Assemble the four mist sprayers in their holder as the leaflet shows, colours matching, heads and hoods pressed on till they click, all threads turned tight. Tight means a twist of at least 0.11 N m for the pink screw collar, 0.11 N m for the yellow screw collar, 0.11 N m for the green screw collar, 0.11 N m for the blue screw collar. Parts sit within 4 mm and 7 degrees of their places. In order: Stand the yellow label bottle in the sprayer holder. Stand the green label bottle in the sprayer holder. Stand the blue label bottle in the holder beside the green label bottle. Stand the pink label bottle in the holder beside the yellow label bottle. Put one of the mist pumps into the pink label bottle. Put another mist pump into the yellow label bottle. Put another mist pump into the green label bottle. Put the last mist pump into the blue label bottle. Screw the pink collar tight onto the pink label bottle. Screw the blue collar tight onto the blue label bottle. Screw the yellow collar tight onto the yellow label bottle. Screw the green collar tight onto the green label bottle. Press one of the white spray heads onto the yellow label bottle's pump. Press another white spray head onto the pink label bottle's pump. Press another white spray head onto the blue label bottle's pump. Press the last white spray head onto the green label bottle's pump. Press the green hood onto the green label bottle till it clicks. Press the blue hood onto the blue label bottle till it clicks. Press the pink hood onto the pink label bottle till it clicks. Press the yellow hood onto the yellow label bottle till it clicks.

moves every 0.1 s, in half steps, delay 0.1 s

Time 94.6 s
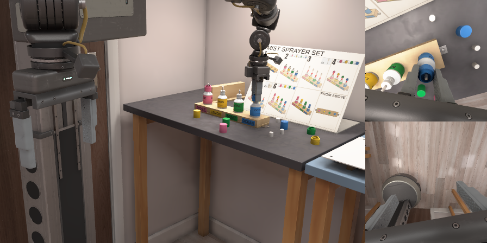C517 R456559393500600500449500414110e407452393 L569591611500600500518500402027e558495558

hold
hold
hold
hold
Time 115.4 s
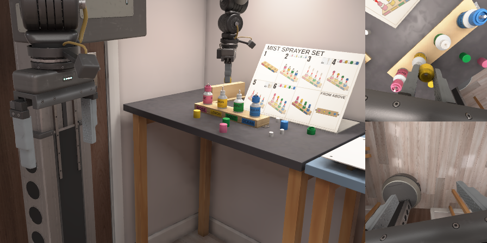C517 R456559393500600500449500414110e407452393 L544579637500600500485500401027e564463598

L488520514
L497508503500496500500
hold
hold
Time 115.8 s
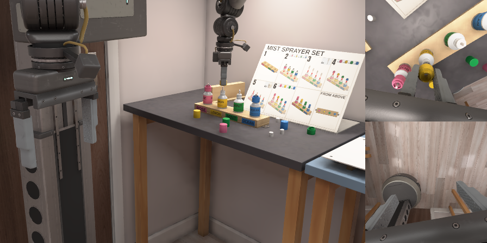C517 R457559393500600500449500414110e407452393 L542582640500600500494500400027e564467605

hold
L500518500
L500534500
L500540500
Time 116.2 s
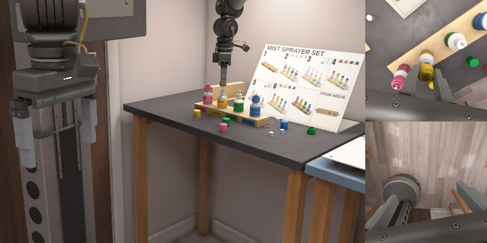C517 R456559393500600500449500414110e407452393 L541584640500600500494500400027e564467605

L500532500
L500520500
hold
hold
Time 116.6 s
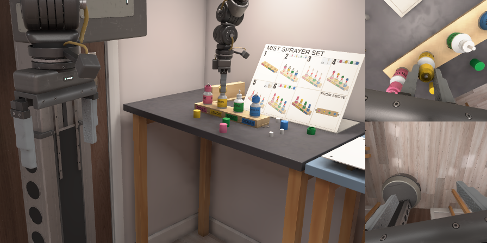C517 R457559393500600500449500414110e407452393 L541589640500600500494500400027e565473606

hold
L501506498500546500500
L501512498500592500500
L500512500500622500500
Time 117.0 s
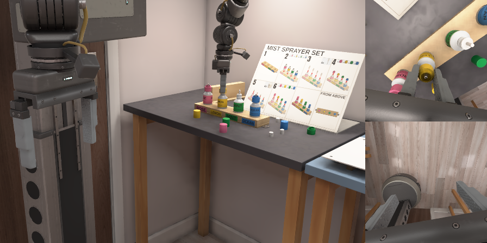C517 R457559393500600500449500414110e407452393 L542590640500600500477500403027e565474606

L500512500500628500500
L500512500500628500500e503520487
L500512500500630500500
L499512502500628500500
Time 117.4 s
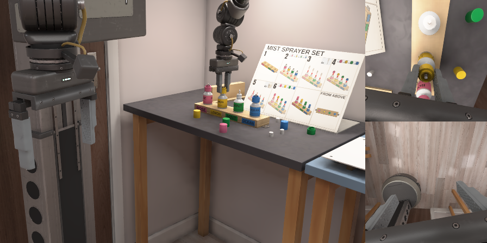C517 R456559393500600500449500414110e407452393 L541590640500600501412501452027e566478603

L499512502500628500500
L499512502500626500500
L500512500499628502500
L500512503500628503500
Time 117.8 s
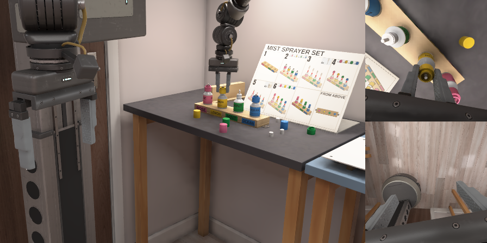C517 R456559393500600500449500414110e407452393 L541590640501600500405501533027e566481600

Re500500500 L499512502500630500500e501522490
L499512502500628500500e501522493
Re500502500 L499512502500630500500e501522493
L500512503500630500500
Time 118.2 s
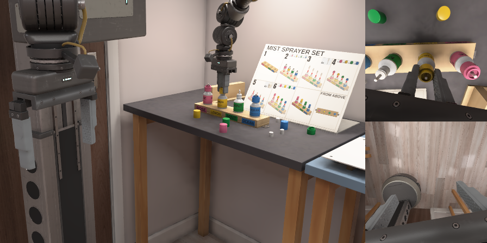C517 R456559393500600500449500414110e407452393 L541590640500600500462500592027e566484598

L500512503500628500500
L500512503500628500500
L500512503500628500500
L502512501500630500500
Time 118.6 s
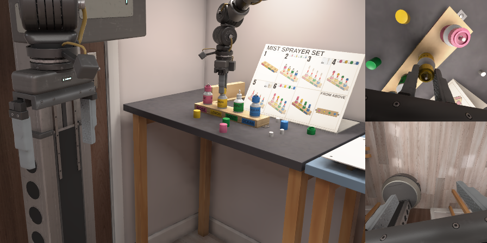C517 R456559393500600500449500414110e407452393 L541590640501600500543500590027e566487596

L502512501502630501500
L502512501500630500500e499520492
L500512503500630500500
L500512503500628500500
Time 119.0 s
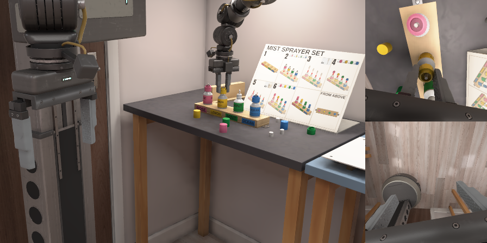C517 R456559393500600500449500414110e407452393 L541590640500600500596500526027e566491593

L502510501500628500500
L502508501500628500500
L502506501500620500500
L502506501500582500500
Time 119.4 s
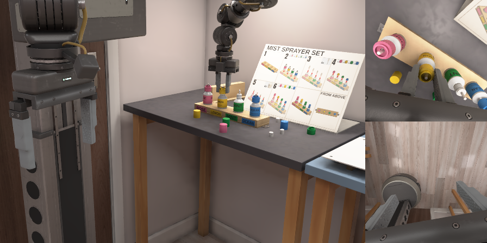C517 R456559393500600500449500414110e407452393 L541590640500600500584500446027e566494592

L500506500500538500500
hold
hold
hold
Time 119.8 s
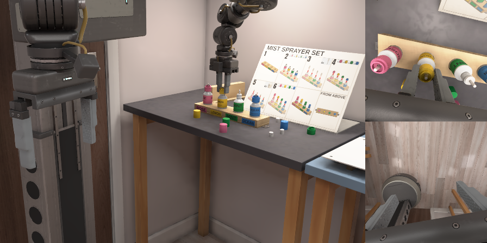C517 R456559393500600500449500414110e407452393 L541590640500600500567500426027e566496591

L502500501
hold
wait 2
L500502500500500500516
hold
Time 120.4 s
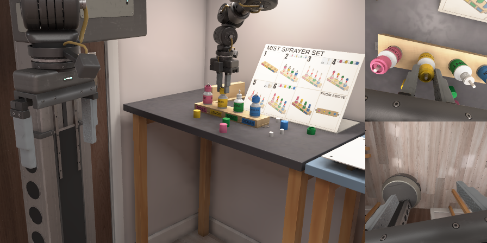C517 R457559393500600500449500414110e407452393 L542590640500600500567500426027e566496591

hold
hold
L499500502500498500500
L497500500500466500500
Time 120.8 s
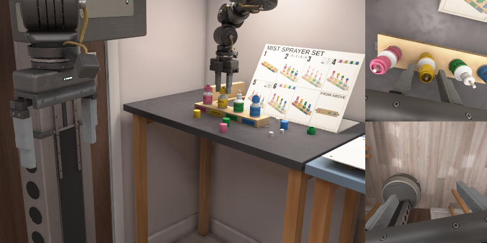C517 R457559393500600500449500414110e407452393 L542591640500600500567500426043e566496591

L497500500500418500500
L500500500500382500500
L500500500500370500500
L500500500499370502500
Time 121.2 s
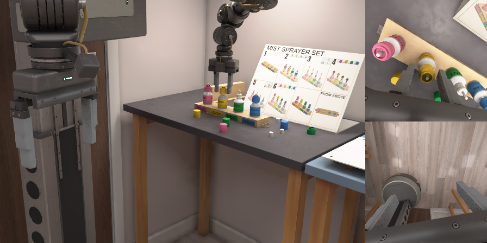C517 R457559393500600500449500414110e407452393 L541591640500600500593500462043e566495592

L500500500499370502500e504478508
L500500500499370502500
L500500500500366500500
L500500500502366501500
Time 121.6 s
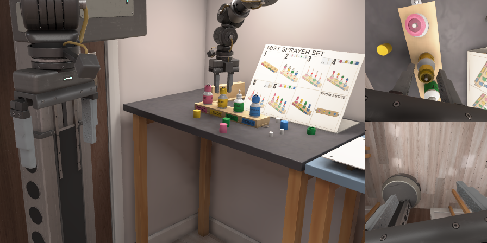C517 R457559393500600500449500414110e407452393 L541591640500600500589500545043e566491594

L500500500502368501500
L500500500500368500500
L500500500500368500500e501478514
L500500500500370500500
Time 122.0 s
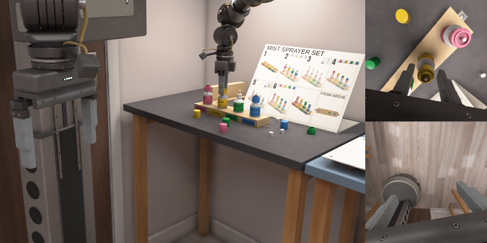C517 R457559393500600500449500414110e407452393 L541591640500600500521500598043e566489595

L500498500500368500500
L500498500500368500500
L500500500499368502500
L500500500499368502500
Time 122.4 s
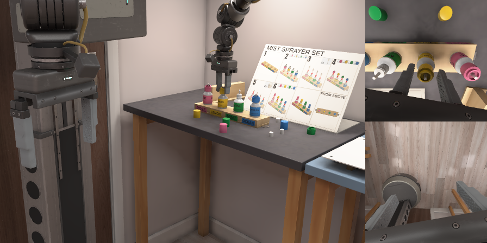C517 R457559393500600500449500414110e407452393 L542590640500600500440500580043e566485597

L500500500500366500500e499480517
L497500500502368501500
L498500499500370500460
L500500500499404502460
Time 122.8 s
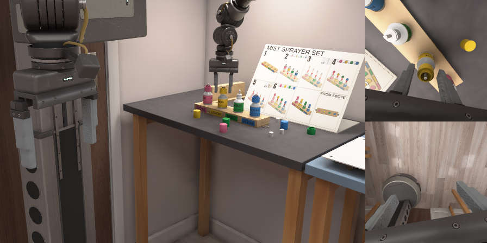C517 R457559393500600500449500414110e407452394 L541591640500600500400500505043e566481600

L500500500500448500460
L500500500500486500460
hold
hold
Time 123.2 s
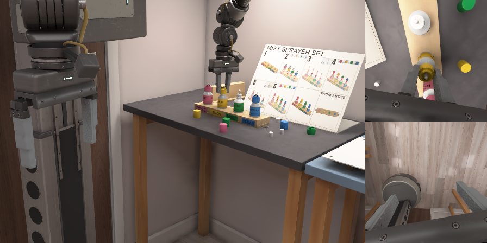C517 R457559393500600500449500414110e407452394 L541591640500600500408500462027e566480601

hold
L500504500500534500500
L500508500500582500500
L500510500500620500500
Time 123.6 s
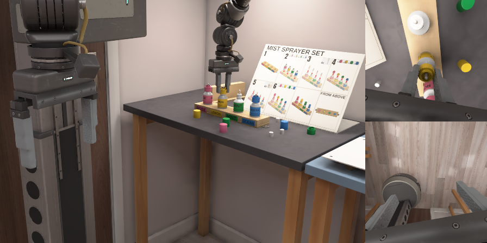C517 R457559393500600500449500414110e407452394 L541591640500600500406500467027e566480601

L500510500500632500500
L500510500500632500500
L500510500500634500500e502520488
L499510502500634500500e502522488
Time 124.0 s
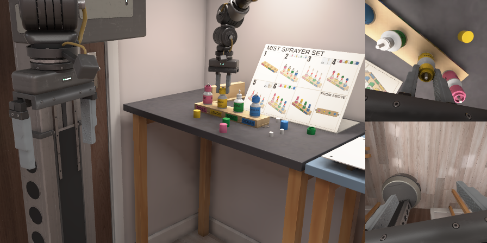C517 R456559393500600500449500414110e407452393 L541591640500600500411500546027e566484598

L499510502500632500500e502522488
L499510502500634500500e500528487
L499510502500634500500e501522490
L499510502500632500500
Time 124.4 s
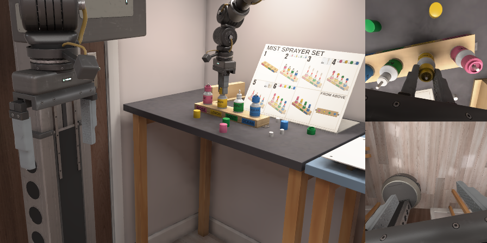C517 R456559393500600500449500414110e407452393 L541591640501600500478500598027e566487596

L499510502500632500500
L499510502500634500500
L500510503502634501500
L500510503502634501500
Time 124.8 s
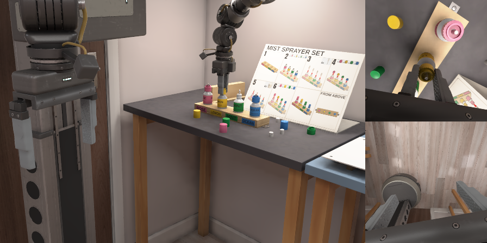C517 R456559393500600500449500414110e407452393 L541591640501600500560499580027e566491594

L500510503502634501500
L500510503500634500500e498520496
L500510503500634500500
L500508503500634500500
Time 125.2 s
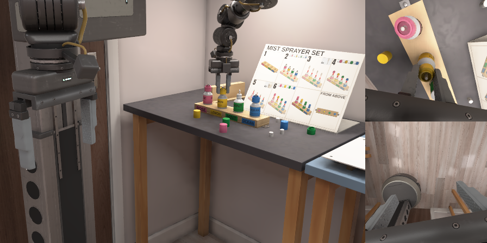C517 R456559393500600500449500414110e407452393 L541591640500600500600500505027e566495592

L500504503500630500500
L500504503502598501500
L502504501502552501500
hold
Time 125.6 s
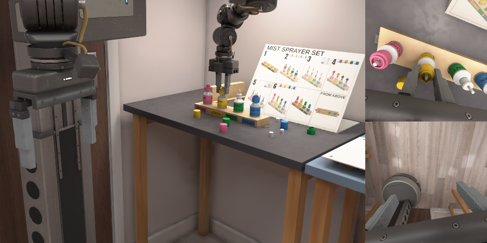C517 R457559393500600500449500414110e407452393 L541591640500600500573500431027e565497591

L500504500500504500500
hold
hold
L502500501
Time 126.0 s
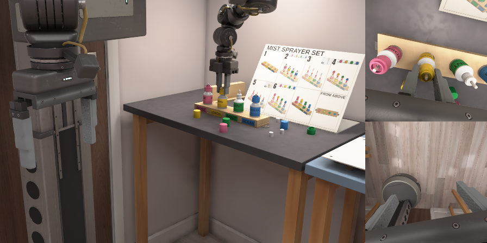C517 R456559393500600500449500414110e407452393 L541591640500600500567500426027e565498590

hold
hold
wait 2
L500502500500500500516
hold
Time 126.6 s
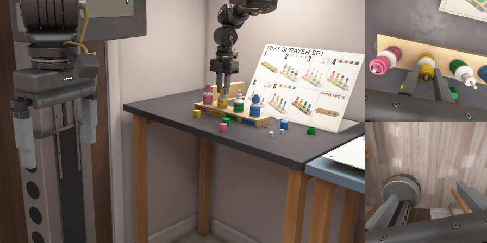C517 R457559393500600500449500414110e407452393 L542591640500600500567500426027e565498590

hold
L499500502
L499498502500480500500
L499492502500436500500
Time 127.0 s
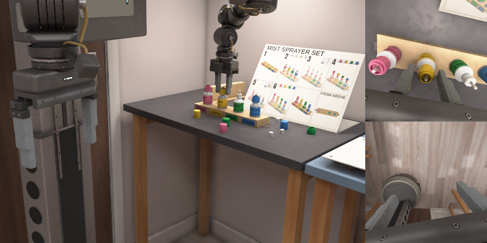C517 R457559393500600500449500414110e407452393 L542591640500600500567500426043e565498590

L500488500500400500500
L500486500500380500500
L500486500500378500500
L498484499500376500500
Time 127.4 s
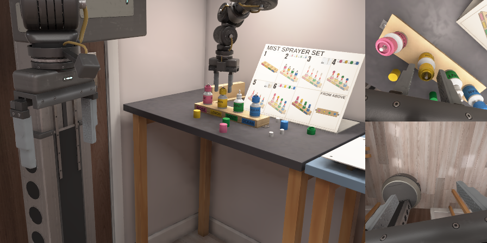C517 R457559393500600500449500414110e407452393 L542589640500600500596500472043e566495591

L500486500500376500492e503470505
L500492500499378502500e504472508
L500496500499378502500
L500500500500378500500
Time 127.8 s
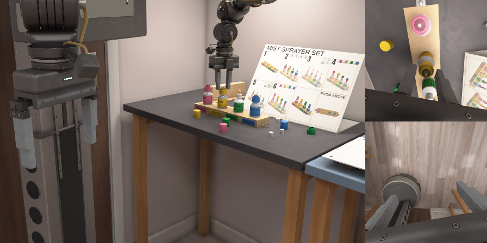C517 R457559393500600500449500414110e407452393 L541587640500600500586500551035e566490592

L500500500500378500500
L500500500500378500500
L500500500500376500500
L500500500500376500500
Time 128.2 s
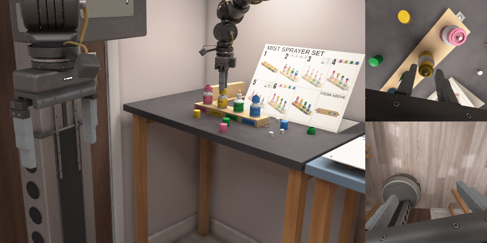C517 R457559393500600500449500414110e407452393 L541587640500600500522500597035e566487594

L500500500500376500500
L500500500499378502500e501482511
L500500500499378502500
L500500500500378500500
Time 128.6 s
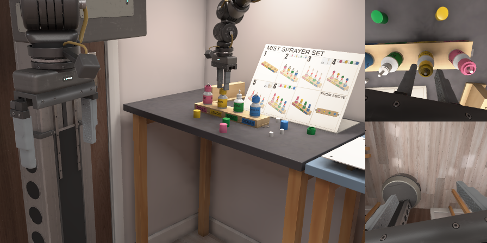C517 R457559393500600500449500414110e407452393 L541587640500600500444500583035e566485595

L500500500502378501500
L500500500502378501500
L500500500499378502500
L500500500500378500500
